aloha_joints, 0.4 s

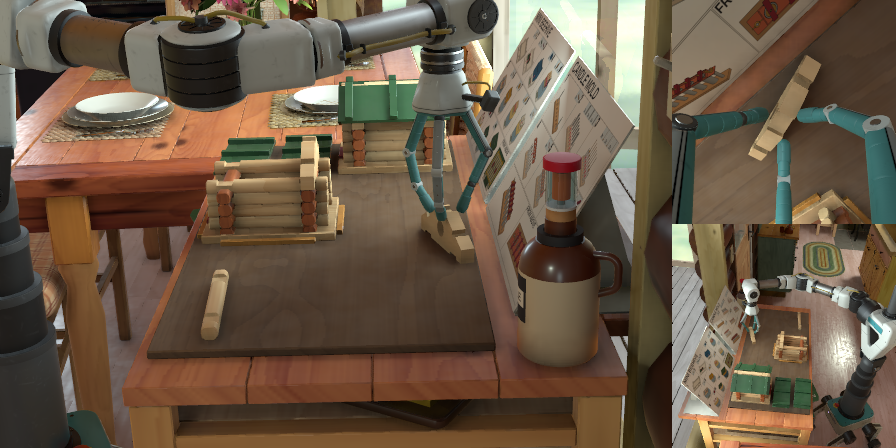R joints 84 63 -75 68 -97 95 10, 596 -477 69, 0 -1 -100, -99 10 0, 35, tips 0 -26 198, 20 12 198, -20 12 198. Torso joints 312. Base. Camera -116 -1828 620, 35 87 -35, 92 -39 -4
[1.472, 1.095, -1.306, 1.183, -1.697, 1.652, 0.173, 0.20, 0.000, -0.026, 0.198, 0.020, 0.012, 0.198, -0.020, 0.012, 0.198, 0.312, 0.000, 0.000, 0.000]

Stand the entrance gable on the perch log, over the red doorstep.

[1.462, 1.096, -1.306, 1.181, -1.697, 1.640, 0.172, 0.26, 0.000, -0.027, 0.200, 0.024, 0.013, 0.199, -0.024, 0.013, 0.199, 0.312, 0.000, 0.000, 0.000]
